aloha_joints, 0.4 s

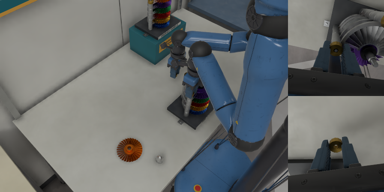R joints -26 13 71 0 -84 -163, 464 -25 70, 0 0 -100, 17 -99 0, 26. L joints -27 -20 127 0 -107 -149, 282 110 190, 0 0 -100, 7 -100 0, 26. Torso joints 845. Base. Camera -33 725 1004, 43 -45 -78, -73 -68 -1
[-0.479, -0.342, 2.213, 0.002, -1.872, -2.592, 0.28, -0.462, 0.223, 1.242, 0.000, -1.463, -2.846, 0.28, 0.845, 0.000, 0.000, 0.000]

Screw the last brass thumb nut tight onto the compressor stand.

[-0.476, -0.345, 2.214, 0.002, -1.870, -2.700, 0.40, -0.463, 0.223, 1.243, -0.001, -1.464, -2.845, 0.00, 0.845, 0.000, 0.000, 0.000]
